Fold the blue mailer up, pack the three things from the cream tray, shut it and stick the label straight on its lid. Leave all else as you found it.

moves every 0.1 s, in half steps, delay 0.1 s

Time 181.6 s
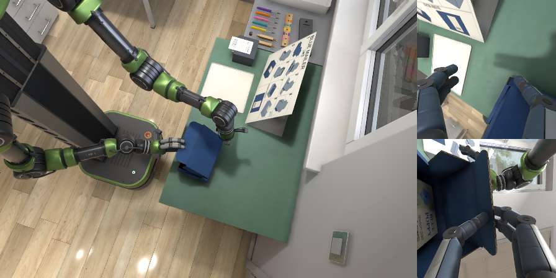C573 R480766328595470503469405510000t500496644i512514646m488509646e342742303 L530777346521586547497549413100t500559646i512442646m488443646e447723381

L437530384
L441534412
L450530444500498500500
L463524473
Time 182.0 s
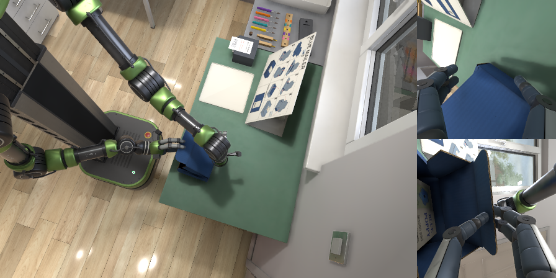C573 R479766328595468503468406510000t500496644i512514646m488509646e342742303 L520781328517582554504555416100t500559646i512442646m488443646e447718370

L476516490
hold
hold
Rt500521488i500478490m500479489 L496500502
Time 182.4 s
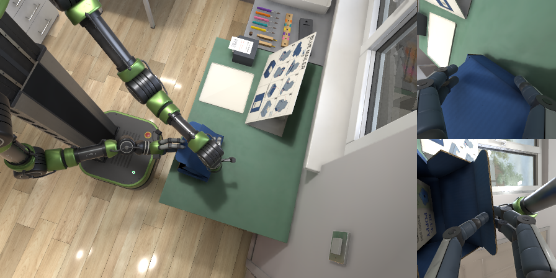C573 R479767328595468503468406511000t500496644i512514646m488509646e342742303 L517784326517582555504555416100t500559646i512442646m488443646e445718370

hold
hold
hold
hold
L499498502
